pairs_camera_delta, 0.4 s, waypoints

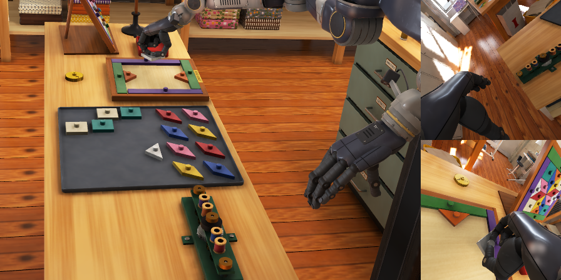R -180 -261 1999, -16 86 49, -94 -29 20, 2, tips 18 34 106, 18 58 108, 7 44 65, -10 42 59, -21 41 53. L 222 87 1071, -10 87 49, 97 -3 25, 96, tips 15 12 123, 21 -106 124, 4 -106 125, -13 -107 122, -28 -104 102. Base. Camera 827, 10 -87 -49

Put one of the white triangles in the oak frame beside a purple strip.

R: position x=-4 y=+3 z=+34 rotation rx=+1.7 ry=-9.5 rz=-5.3 grip=-2 thumb thumb_x=+0 thumb_y=+3 thumb_z=-1 index index_x=+0 index_y=-4 index_z=-2 middle middle_x=+0 middle_y=+0 middle_z=+0 ring ring_x=+0 ring_y=-1 ring_z=+1 little little_x=+1 little_y=+0 little_z=+0 | L: position x=+0 y=+0 z=+0 | base forward=+0 left=+0 turn_left=+0.0
